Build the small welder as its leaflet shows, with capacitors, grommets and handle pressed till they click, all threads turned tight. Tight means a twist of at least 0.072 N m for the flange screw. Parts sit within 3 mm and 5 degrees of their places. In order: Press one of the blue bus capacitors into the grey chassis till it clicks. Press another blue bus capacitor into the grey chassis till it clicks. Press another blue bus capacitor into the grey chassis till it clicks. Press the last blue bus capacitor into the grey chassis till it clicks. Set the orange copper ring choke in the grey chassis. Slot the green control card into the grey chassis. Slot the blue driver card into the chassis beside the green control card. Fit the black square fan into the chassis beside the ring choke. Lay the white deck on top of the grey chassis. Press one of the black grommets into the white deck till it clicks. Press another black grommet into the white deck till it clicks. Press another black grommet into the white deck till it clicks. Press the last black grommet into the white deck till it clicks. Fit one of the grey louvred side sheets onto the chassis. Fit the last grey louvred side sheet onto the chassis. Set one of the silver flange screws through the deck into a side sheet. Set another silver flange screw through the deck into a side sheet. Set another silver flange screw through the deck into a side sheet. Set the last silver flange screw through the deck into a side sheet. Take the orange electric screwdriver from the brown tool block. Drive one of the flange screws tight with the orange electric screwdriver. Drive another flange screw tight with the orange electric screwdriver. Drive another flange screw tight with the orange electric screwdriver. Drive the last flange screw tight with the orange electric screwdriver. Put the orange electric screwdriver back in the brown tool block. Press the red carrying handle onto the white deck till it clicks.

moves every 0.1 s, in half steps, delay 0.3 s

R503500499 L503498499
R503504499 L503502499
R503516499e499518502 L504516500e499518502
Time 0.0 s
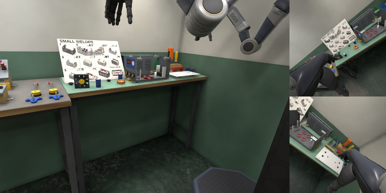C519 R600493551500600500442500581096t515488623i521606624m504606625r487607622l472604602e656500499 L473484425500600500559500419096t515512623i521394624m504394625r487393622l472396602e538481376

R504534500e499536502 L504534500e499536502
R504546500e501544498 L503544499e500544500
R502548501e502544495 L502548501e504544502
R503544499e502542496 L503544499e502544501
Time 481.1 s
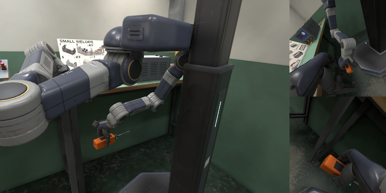C519 R449627429500600500430500572036t515518624i521569626m504569625r487569621l472568609e515585472 L434565403500600500434500425016t517475606i517431607m507457574r490459566l479461560e440531316

hold
hold
hold
R501492498 L503494500
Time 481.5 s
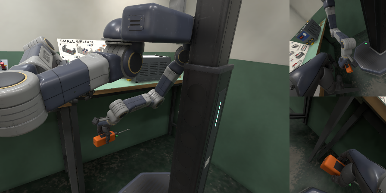C519 R449625429500600500430500572036t515518624i521569626m504569625r487569621l472568609e515582472 L434563403500600500434500425016t517475606i517431607m507457574r490459566l479461560e440528316

R501484498e496486499 L503486500e500488500
R503472500e497472500 L503474500e500476500
R502462501e498462499 L503464500e500464500
R502454501e498458499 L504454501e499458502
R503444500e496456499 L504446501e497454500
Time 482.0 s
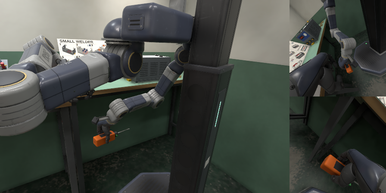C519 R448622428500600500430500572036t515518624i521569626m504569625r487569621l472568609e515579472 L434561403500600500434500425016t517475606i517431607m507457574r490459566l479461560e440525316

R503446500e494456501 L503448500e497456500
R502454501e496458499 L503456500e499458502
R502456501e498460499 L503458500e499460502
R502458501e498460499 L503460500e500462500
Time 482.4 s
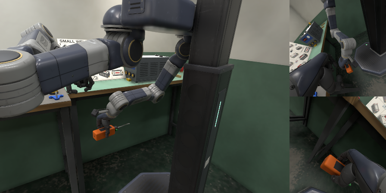C519 R449612429500600500430500572036t515518624i521569626m504569625r487569621l472568609e514570472 L434551403500600500434500425016t517475606i517431607m507457574r490459566l479461560e440515316

R503458500e498460499 L503460500e500462500
R503458500e498460499 L502458501e499460502
R503458500e498458499 L502460501e500462500
R503456500e497456500 L503458500e500460500
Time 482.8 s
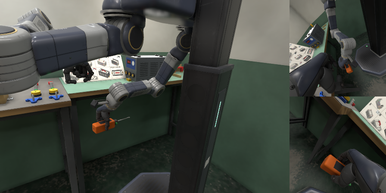C519 R448603429500600500430500572036t515518624i521569626m504569625r487569621l472568609e515561472 L434542403500600500434500425016t517475606i517431607m507457574r490459566l479461560e440506316

R502456501e497458500 L503458500e500458500
R502458501e498460499 L503460500e500460500
R503458500e498460499 L504460501e500462500
R503458500e497458500 L504458501e500460500
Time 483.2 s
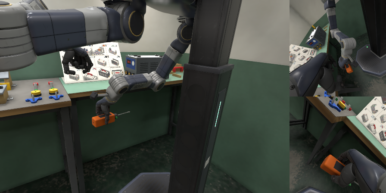C519 R449594429500600500430500572036t515518624i521569626m504569625r487569621l472568609e515552472 L434533403500600500434500425016t517475606i517431607m507457574r490459566l479461560e440497316

R503458500e497458500 L503458500e500460500
R502460501e498460499 L503462500e500462500
R502466501e500462497 L503470500e503466500
R503478500e501470498 L503480500e503476500
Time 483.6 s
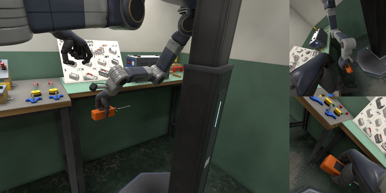C519 R449584429500600500430500572036t515518624i521569626m504569625r487569621l472568609e515543472 L434523403500600500434500425016t517475606i517431607m507457574r490459566l479461560e440488316

R503490500i500482495r500494498l501497500 Le501488498
hold
hold
hold
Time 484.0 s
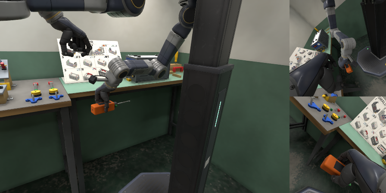C519 R449580429500600500430500572036t515518624i521569626m504569625r487569621l472568609e515537472 L434518403500600500434500425016t517475606i517431607m507457574r490459566l479461560e440483316

hold
hold
R503496500e476482515
Re458466528
Re451458531
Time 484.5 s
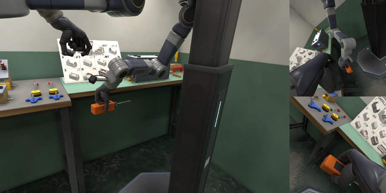C519 R448580429500600500430500572036t515518624i522569626m504569625r487569621l473568609e515537472 L434518403500600500434500425016t517475606i517431607m507457574r490459566l479461560e440483315

Re449456527
Re449452524
Re450448519
R503496500e449444514
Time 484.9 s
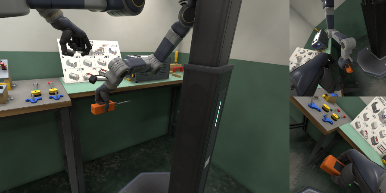C519 R448580428500600500430500572036t515518624i522569626m504569625r487569621l473568609e505529478 L434518403500600500434500425016t517475606i517431607m507457574r490459566l479461560e440483315

Re450442509
R502496501e459450504
R502496501e479474501
hold
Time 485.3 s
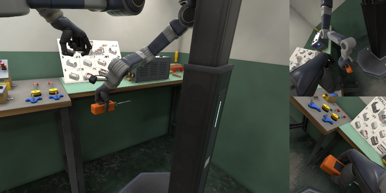C519 R449580428500600500430500572036t515518624i522569626m504569625r487569621l473568609e495517482 L434518403500600500434500425016t517475606i517431607m507457574r490459566l479461560e440483315

hold
hold
R503494502
R509486514
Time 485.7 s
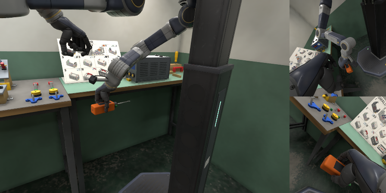C519 R448580429500600500430500572036t515518624i522569626m504569625r487569621l473568609e492514482 L434518403500600500434500425016t517475606i517431607m507457574r490459566l479461560e440483315

R517474531501498498500
R526460548500496500500
R535450560502494501500e523476568
R536446565502494501500e526468571
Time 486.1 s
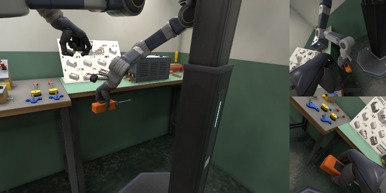C519 R450577432500600500430500571036t515518624i522569626m504569625r487569621l473568609e493513486 L434518402500600500434500425016t517475606i517431607m507457574r490459566l479461560e440483315

R534444564500494500500e532468570
R531442562501496498500e534466567
R528438559501496498500e535462562
R525432557e537462556
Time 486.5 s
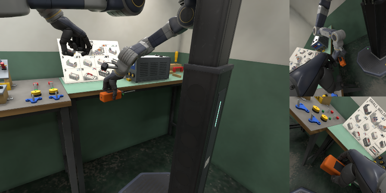C519 R457566446499600500427499568036t515518624i522569626m504569625r487569621l473568609e500508502 L434518403500600500434500425016t517475606i517431607m507457574r490459566l479461560e440483315

R520430553500498500500e537460551
R515426549501498498500e533456546
R512422547e531458539
R509420544e532460537
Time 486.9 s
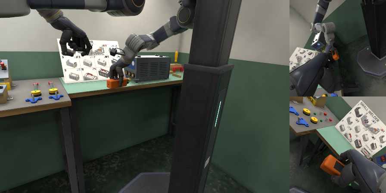C519 R462550460500600500425500566036t515518624i522569626m504569625r487569621l473568609e508499514 L434518403500600500434500424016t517475606i517431607m507457574r490459566l479461560e441483315

R507420543500500500500e533458533
R507420543e532452530
R507420543e532432530
R506422545e538412529
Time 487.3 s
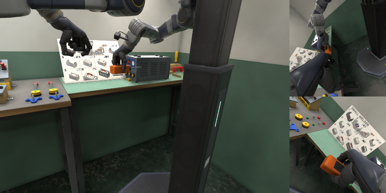C519 R464535469500600500425500566036t515518624i522569626m504569625r487569621l473568609e516490522 L434518403500600500434500424016t517475606i517431607m507457574r490459566l479461560e441483315

R505422546e551414526 Le497500500
R505424552e557440521 Le498500499
R506428555e558464517
R503430558e554472511
